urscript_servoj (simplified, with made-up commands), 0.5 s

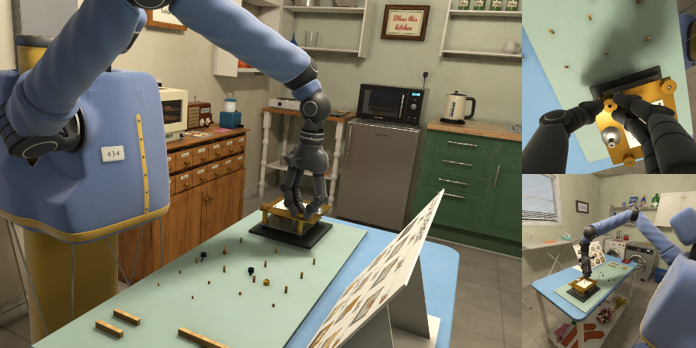R joints 129 5 -116 102 -61 34 21, 672 143 104, -1 0 -100, -97 24 1, 12, tips 0 -20 177, 15 15 177, -15 15 178. Torso joints 454. Base. Camera 1141 -782 472, -53 81 -26, 82 57 8
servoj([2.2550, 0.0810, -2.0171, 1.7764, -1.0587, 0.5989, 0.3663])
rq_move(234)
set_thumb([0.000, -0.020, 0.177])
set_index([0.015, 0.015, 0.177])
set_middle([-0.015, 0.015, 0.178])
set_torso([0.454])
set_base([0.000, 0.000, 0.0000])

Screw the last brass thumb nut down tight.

servoj([2.1678, 0.1154, -1.9015, 1.7658, -1.2043, 0.5386, 1.3217])
rq_move(255)
set_thumb([0.000, -0.012, 0.174])
set_index([0.015, 0.012, 0.176])
set_middle([-0.015, 0.011, 0.176])
